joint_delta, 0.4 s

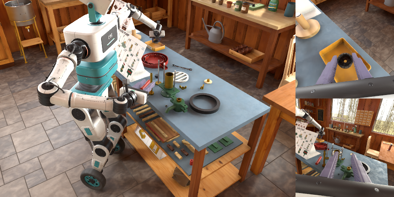R joints 65 81 -75 99 -10 62 -96, 443 -219 338, 16 98 -14, 99 -16 0, 40. L joints 89 94 -131 65 -126 54 110, 160 880 75, -25 66 -71, 93 36 0, 46. Torso joints 384. Base. Camera 785 -1251 1037, -26 77 -59, 95 31 -1

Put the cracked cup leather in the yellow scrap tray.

R500499500499499500501500 L457452454462546444539490 B500500500
